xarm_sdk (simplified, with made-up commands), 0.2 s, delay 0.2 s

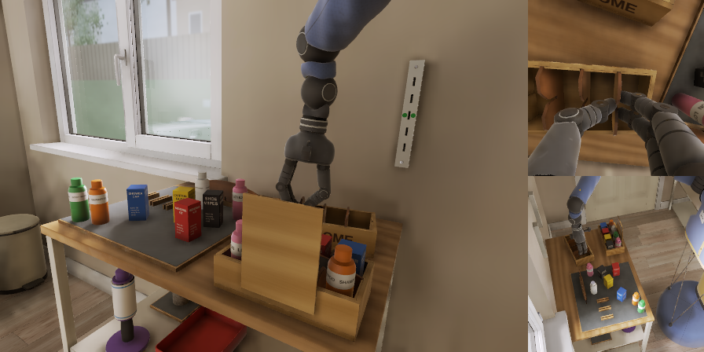R 791 -279 69, -1 9 -100, -21 97 9, 0, tips 0 -10 176, 15 11 177, -15 10 178. Base. Camera 178 -525 300, 85 48 -24, 50 -87 4
arm.set_servo_cartesian([791.3, -279.4, 68.7, 175.0, 0.2, -168.0])
arm.set_gripper_position(0)
arm.move_thumb(0.0, -10.4, 176.3)
arm.move_index(15.2, 10.8, 177.4)
arm.move_middle(-15.2, 10.4, 177.9)
base.move(0.0, 0.0, 0.0)

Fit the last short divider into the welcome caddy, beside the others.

arm.set_servo_cartesian([791.0, -279.5, 57.7, 175.0, 0.3, -168.0])
arm.move_thumb(0.0, 13.0, 163.7)
arm.move_index(15.2, -8.1, 168.5)
arm.move_middle(-15.2, -8.6, 169.1)
